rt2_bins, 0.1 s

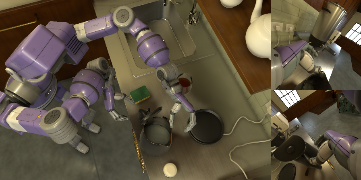R 472 58 230, 79 18 -58, 5 -97 -24, 54, tips 15 12 124, 21 81 125, 4 81 125, -12 82 122. L 690 76 259, 14 -84 -52, -99 -17 2, 40, tips 15 -20 124, 21 -74 125, 4 -75 126, -12 -75 122. Camera 679 -225 1177, -22 36 -91, 89 46 -3

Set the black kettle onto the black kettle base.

0 132 136 119 128 127 120 111 128 128 128 128 128 128 128 128 128 128 128 128 126 125 122 127 127 127 149 128 128 128 128 128 128 128 128 128 128 128 128
